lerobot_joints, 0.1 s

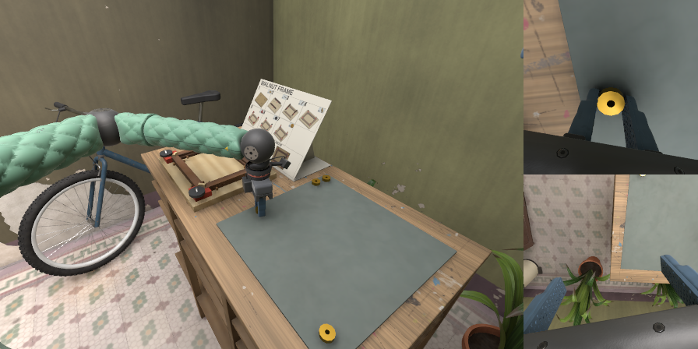R joints 126 60 -92 98 -67 115 -137, 678 -419 482, 0 0 -100, 0 100 0, 110. L joints 82 35 -86 109 -97 91 38, 719 54 23, 0 1 -100, -58 -81 -1, 28. Torso joints 605. Base. Camera 284 -330 519, 64 55 -54, 64 -77 -3
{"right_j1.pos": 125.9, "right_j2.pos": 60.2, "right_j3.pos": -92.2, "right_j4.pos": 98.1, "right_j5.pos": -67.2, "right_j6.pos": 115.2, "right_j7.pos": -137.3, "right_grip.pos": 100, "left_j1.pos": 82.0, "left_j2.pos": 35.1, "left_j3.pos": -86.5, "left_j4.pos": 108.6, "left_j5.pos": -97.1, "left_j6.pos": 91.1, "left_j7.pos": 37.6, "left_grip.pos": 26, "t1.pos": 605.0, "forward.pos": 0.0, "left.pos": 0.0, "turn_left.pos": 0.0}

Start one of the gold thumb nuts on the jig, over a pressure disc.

{"right_j1.pos": 125.9, "right_j2.pos": 60.2, "right_j3.pos": -92.2, "right_j4.pos": 98.1, "right_j5.pos": -67.2, "right_j6.pos": 115.2, "right_j7.pos": -137.3, "right_grip.pos": 100, "left_j1.pos": 82.4, "left_j2.pos": 35.2, "left_j3.pos": -86.1, "left_j4.pos": 108.8, "left_j5.pos": -96.6, "left_j6.pos": 91.5, "left_j7.pos": 37.7, "left_grip.pos": 0, "t1.pos": 605.0, "forward.pos": 0.0, "left.pos": 0.0, "turn_left.pos": 0.0}
